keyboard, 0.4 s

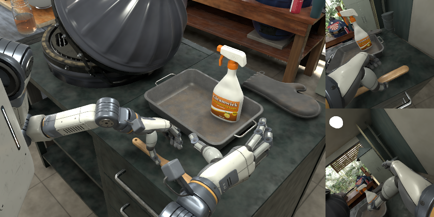R 129 456 468, 5 8 100, 96 -28 -3, 96, tips 15 -23 118, 21 117 118, 4 117 119, -13 117 115, -28 114 95. L 13 690 618, 33 91 -23, -75 11 -66, 62, tips 15 -8 124, 21 -85 126, 4 -86 125, -13 -86 122, -27 -88 109. Camera 781, 0 65 76, 100 0 0

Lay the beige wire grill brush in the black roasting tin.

L> d4 f34 s5 x11 thumb 0 -6 0 index 0 4 0 middle 0 5 0 ring 0 6 0 little 0 6 0
